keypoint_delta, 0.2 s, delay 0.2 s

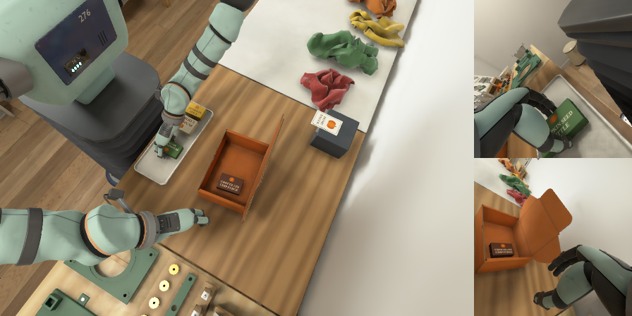R -73 580 82, 15 99 3, 96 -15 23, 40, tips 13 13 105, 18 65 105, 3 65 105. L -182 758 348, 0 100 0, 45 0 89, 41, tips 13 -10 105, 18 -64 105, 3 -65 105. Base. Camera 780, 5 92 38, 100 -6 0

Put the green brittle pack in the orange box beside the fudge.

R500500500496501499505499501t500500499i500500500m500500500 L519446492494500487508501513t501490499i499509499m500504499 B500500500
